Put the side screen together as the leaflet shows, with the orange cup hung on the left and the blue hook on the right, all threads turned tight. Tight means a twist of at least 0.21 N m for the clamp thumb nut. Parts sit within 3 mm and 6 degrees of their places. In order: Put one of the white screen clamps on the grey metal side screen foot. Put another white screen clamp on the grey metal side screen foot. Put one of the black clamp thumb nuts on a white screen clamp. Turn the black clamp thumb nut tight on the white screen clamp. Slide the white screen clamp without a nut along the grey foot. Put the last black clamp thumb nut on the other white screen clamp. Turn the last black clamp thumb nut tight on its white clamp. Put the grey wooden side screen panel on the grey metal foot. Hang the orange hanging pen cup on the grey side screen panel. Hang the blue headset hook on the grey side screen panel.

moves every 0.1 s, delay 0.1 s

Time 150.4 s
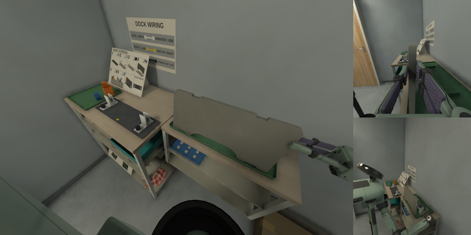C543 R597581301418502557557504582018e584632224 E523542

R499505494503499500500
hold
hold
hold
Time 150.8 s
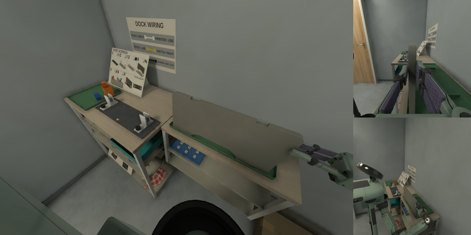C543 R597583298418500557557500582018e583634224 E523542

R500501500500500500513
hold
hold
hold
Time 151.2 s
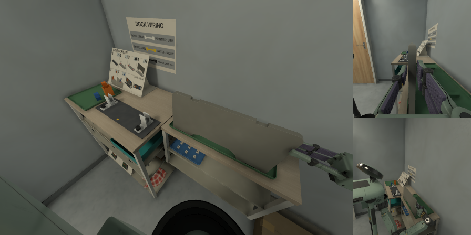C542 R597583298418500557557500582030e583634224 E523542

hold
hold
R498497501498500498500
R495492503495500492500
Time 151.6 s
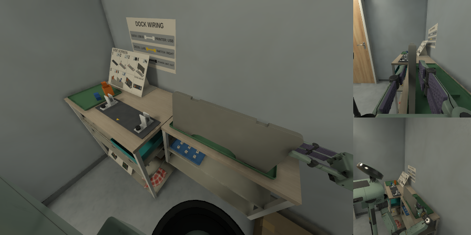C543 R597583298418502557557500582031e583633224 E523542

R492487505492499487500
R491485506490499485500
R489485508489500485500e517463492
R485486510489501485500e515459487
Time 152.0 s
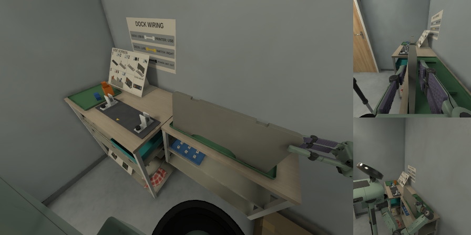C543 R593577301420526554556500583031e590620222 E523542

R481488512490500485500e513459489
R477489515490500485500
R472491519490500485500
R465493524490500486500
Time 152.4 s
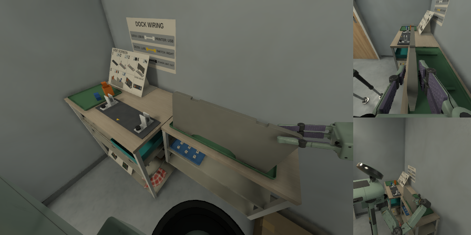C542 R583573307429551549556500583031e595605220 E523542

R460496527493500489500
R458500529496500494500
R457502529498501497500
R456503530499500498500
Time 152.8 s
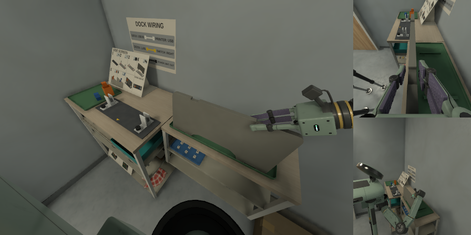C543 R566572319435563544556500583031e598597227 E523542

R458503528500500499500e504491518
R464503524500500500500
R472502519500501500500
R481501513
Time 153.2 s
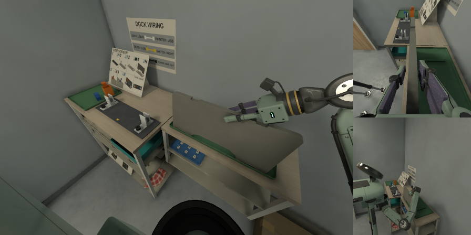C543 R550574330437564543556500583031e600593235 E523542

R490501507500500500500
R496500503
hold
hold
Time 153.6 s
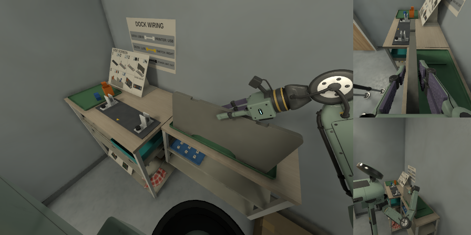C543 R548574332437565543556500583031e600592237 E523542

R500500500500500500476
hold
hold
hold
hold
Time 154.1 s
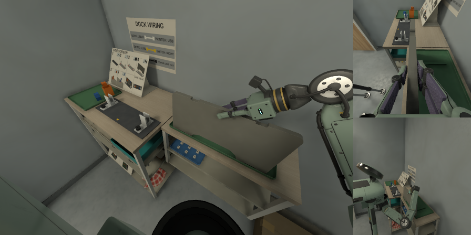C543 R548574332437565543556500583018e600592237 E523542

hold
hold
hold
hold
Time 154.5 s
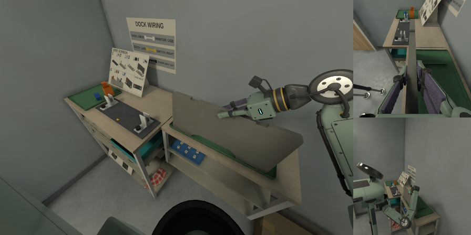C543 R548574332437565543556500583018e601592237 E523542

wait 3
R501501499
hold
hold
R501488500
R498475501
R483468508
R468471515
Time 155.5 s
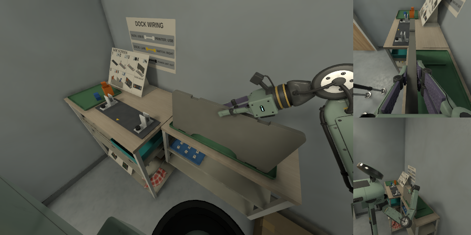C543 R547568332437565542556501583018e601585240 E523542

R457480521
R453487523501500501500
R449490524
R450491524
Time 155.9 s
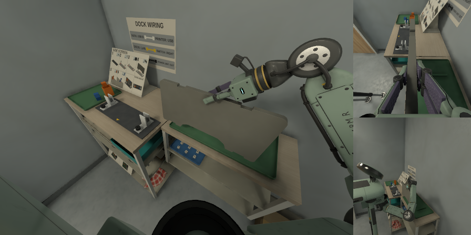C543 R528562341437565543557501582018e600575253 E523542

R451490524
R452491524
R450490524
R450490525
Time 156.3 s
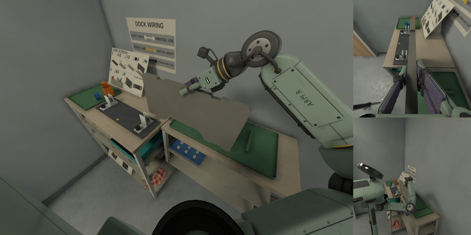C543 R507560352437565543557501582018e596564268 E523542

R451490524
R451490524
R450490525
R451489525
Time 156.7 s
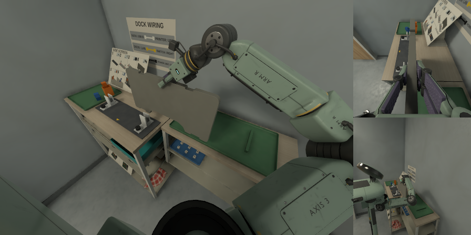C543 R486557362437565543557501582018e586553284 E523542

R451489525e468483538
R451489524e465491541
R450490525e462499544
R451490525501501501500e459501542
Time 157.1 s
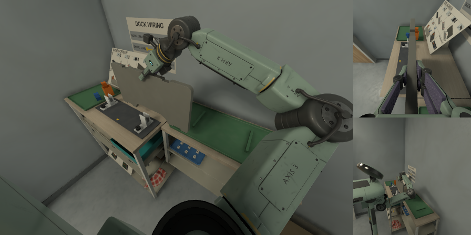C543 R465555373437565543557500582018e571548301 E523542

R451490525e456504540
R450490525e453504537
R451490525e453499530
R452490524501500501500
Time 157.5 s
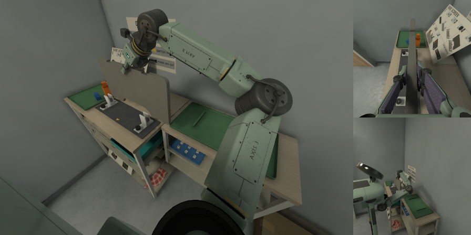C543 R442552385438565543557501582018e552549317 E523542

R457492522
R464495518e461502516
R479500511e477510512
R491505505e491513508
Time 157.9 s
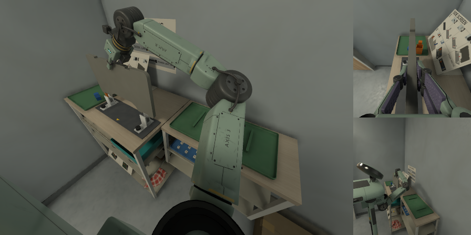C543 R427551392438565543557500582018e536549324 E523542

R499503501
hold
R501496499
hold
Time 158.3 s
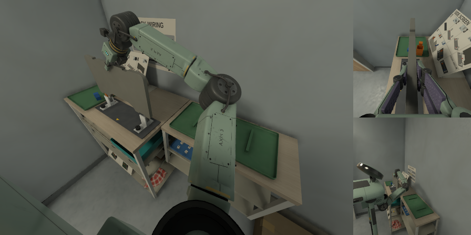C543 R426553393437565543557500582018e536551325 E523542

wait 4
R501496498
hold
hold
R501496499
hold
R501498499
R500500499500500499500
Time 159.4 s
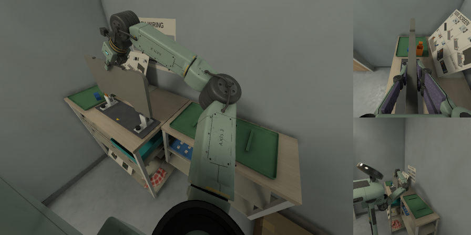C543 R426553393437565543557500582018e536551325 E523542

R500502499
R500502498
R501503498
R501503499500500500500
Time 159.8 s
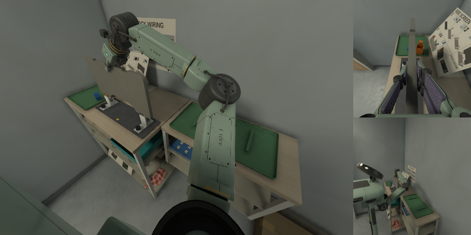C543 R426555393438565543557500582018e536552325 E523542

R501502499
R500502499
R501502499
R501502499
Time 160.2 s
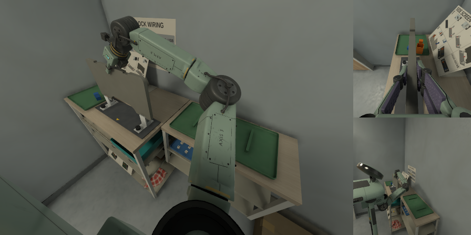C543 R426557393438566543557500582018e536553325 E523542

R501503499
R501503498
R501503498
R501502499
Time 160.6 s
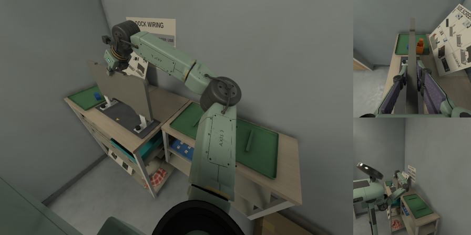C543 R426560393438566543557500582018e537554325 E523542

R501502499
R501502499
R501502499
R501502499
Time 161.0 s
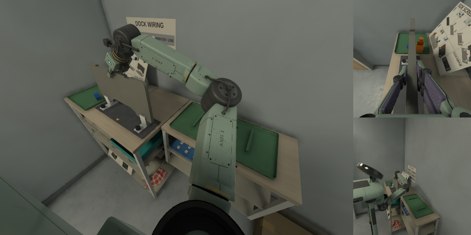C543 R426562393438566543557500582018e538555325 E523542

R501502498
R501503498
R500503499
R500502499
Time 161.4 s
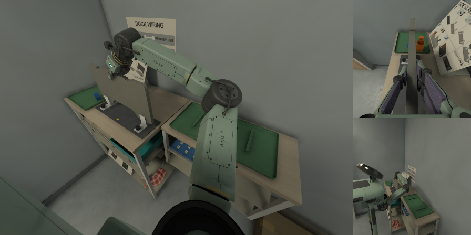C543 R426565393438566543557500582018e538556326 E523542

R501502499
R501502498
R501503499
R500503499
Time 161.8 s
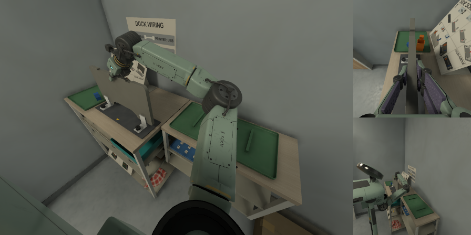C543 R426567393438566543557500582018e539557326 E523542

R501502499
hold
hold
R501498499
hold
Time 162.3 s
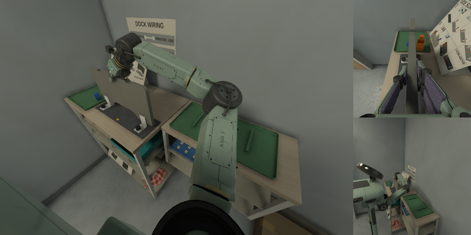C543 R426567393438566543557500582018e539557326 E523542

hold
hold
hold
hold
R501497499
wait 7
R500499499500500500516
hold
hold
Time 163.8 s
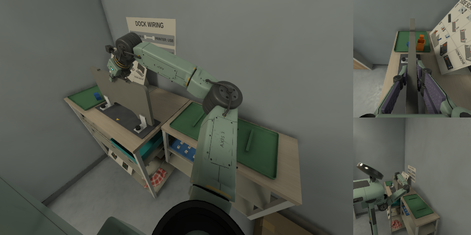C543 R426567393438565543557500582021e539557326 E523542

hold
hold
hold
hold
hold
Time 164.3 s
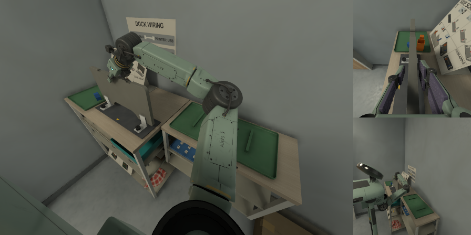C542 R426567393438566543557500582034e539557326 E523542

hold
hold
R500501501
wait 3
R504490497
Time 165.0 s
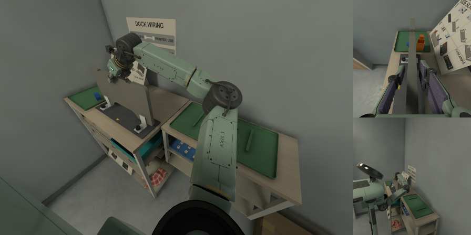C542 R426567393438566543557500582034e539557326 E523542

R509479495500501500500
R518469496500503500500
R526468500500506500517
R535478509500511500500
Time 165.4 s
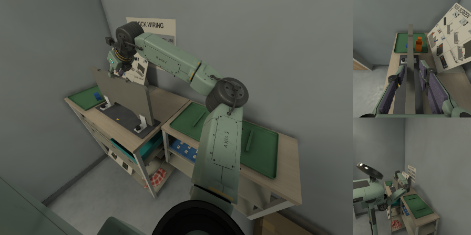C542 R435555392441565547562500578036e542551323 E523542

R541490517500515500500
R543497522500518500500e516498492
R544498523500519500500e514504495
R543498523500518500500e512501494
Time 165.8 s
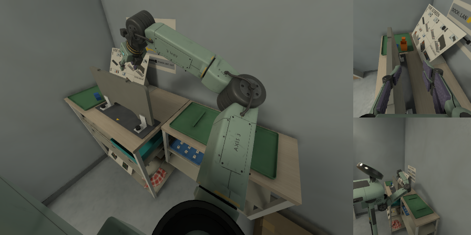C543 R450554400453565559578500562051e549550319 E523542

R543498522500518500500e512495491
R544497522500518500500e509499495
R544497522500518500500e507505498
R543499522501518500500e505502498
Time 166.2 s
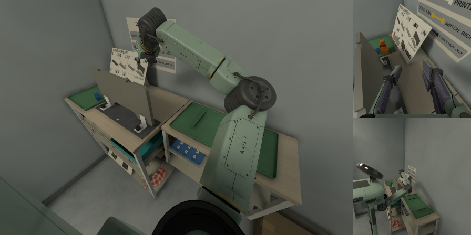C542 R469552409469565569591500541051e553550317 E523542

R542499522501518500500
R538498519500517500500
R532498516500514500500
R524499512501510500500
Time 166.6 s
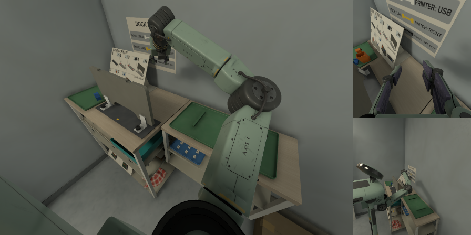C542 R485552417486565575598501518051e555548315 E523542

R516499508501507500500
R508499504
R502500501
hold
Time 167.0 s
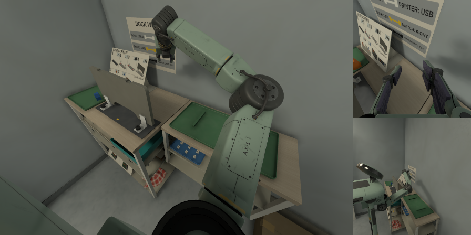C543 R489551419491564576599501512051e555547314 E523542

hold
hold
B500502500
B499504500
B498508501
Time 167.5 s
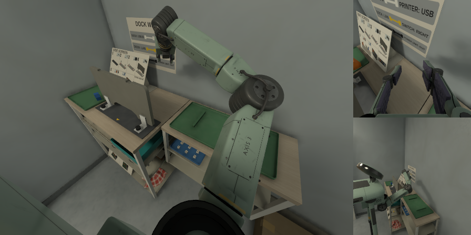C543 R489552419491564576599501512051e555547314 E523542

B497511501
B496515501
B495517501
B494521501
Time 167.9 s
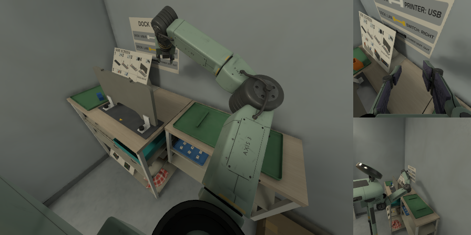C543 R489552419491564576599501512051e555547314 E523542

B493523501
B493526502
B492529502
B491532502
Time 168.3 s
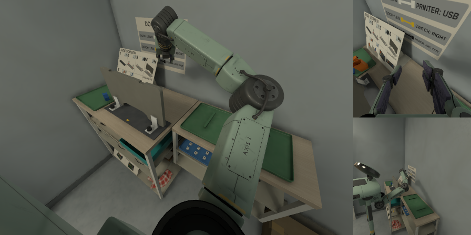C543 R489552419491564576599501512051e557547314 E523542

B491534502
B490536502
B490538502
B489540502
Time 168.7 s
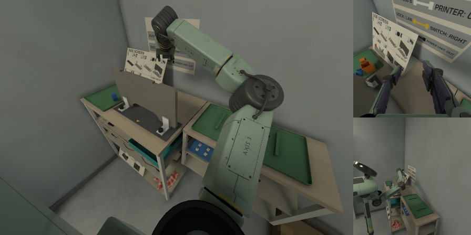C543 R489552419491564576599501512051e555547314 E523542

B489541503
B488543503
B488543503
B487546503
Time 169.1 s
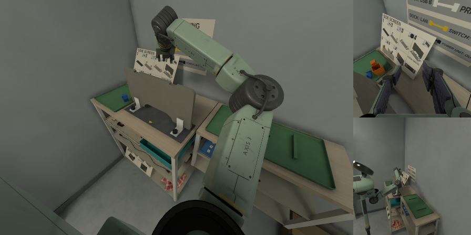C543 R489552419491564576599501512051e555547314 E523542

B487547503
B487547503
B487547503
B487547503
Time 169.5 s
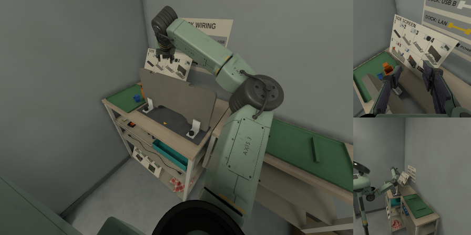C543 R489552419491564576599500512051e555547314 E523542

B487547503
B487546503
B487545503
B488544502
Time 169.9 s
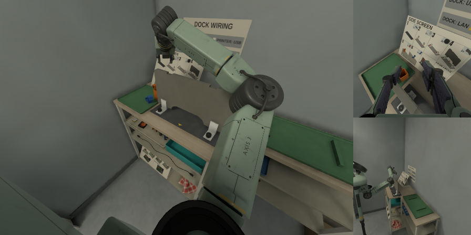C543 R489552419491564576599500512051e557547314 E523542

B488544502
B488543503
B489541503
B490538503
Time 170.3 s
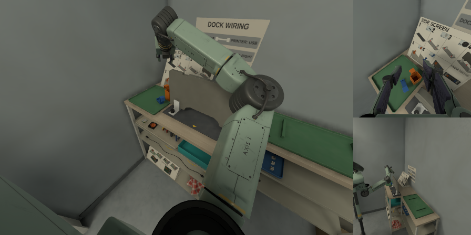C543 R489552419491564576599500512051e555547315 E523542

B490537502
B490535502
B491533502
B492529502
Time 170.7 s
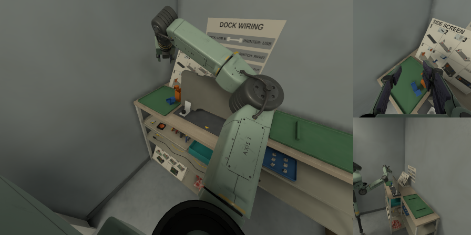C542 R489552419491564576599500512051e555547315 E523542

B493526502
B493524501
B494522501
B495519501
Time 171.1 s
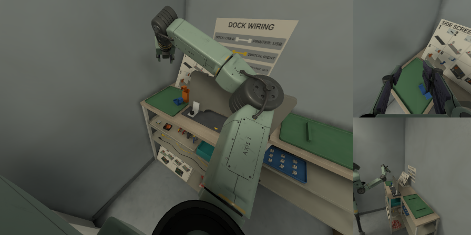C542 R489552419491564576599500512051e555547315 E523542

B496515501
B497512501
B497508501
B498505500
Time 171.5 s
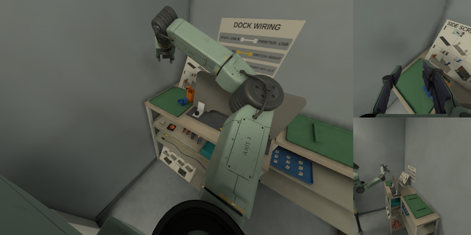C543 R489552419491564576599500512051e555547314 E523542

hold
hold
hold
hold
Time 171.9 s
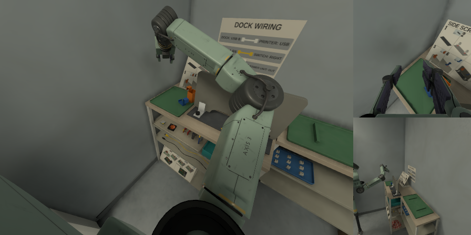C542 R489552419491564576599500512051e555547315 E523542

hold
E492494
E470478
E446461
E433451
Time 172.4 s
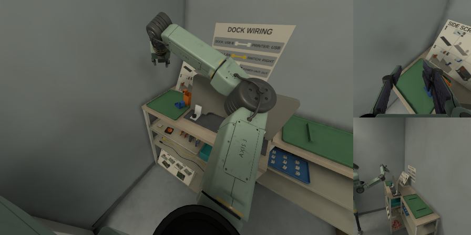C537 R464554415481564574597500525051e543550320 E516537

E443459
hold
hold
hold
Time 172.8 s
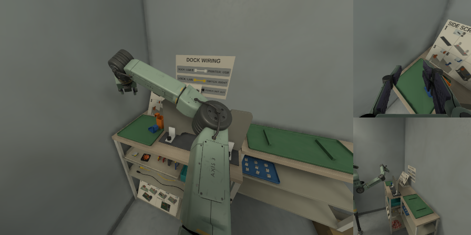C531 R436556406469564570592500539051e528552325 E507531

hold
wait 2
R501501501500501500500
R506508505500507500500e498506503
R512516509500513500500e496512506
